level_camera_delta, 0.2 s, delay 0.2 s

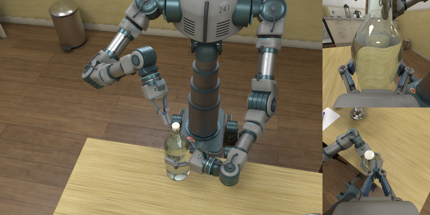R -35 856 692, 30 71 -64, -90 -1 -43, 0. L -19 1006 679, -85 6 52, 52 0 86, 87. Camera 1896, -5 75 66, 100 6 0

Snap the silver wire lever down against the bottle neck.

R496524492 L500501499500500500490
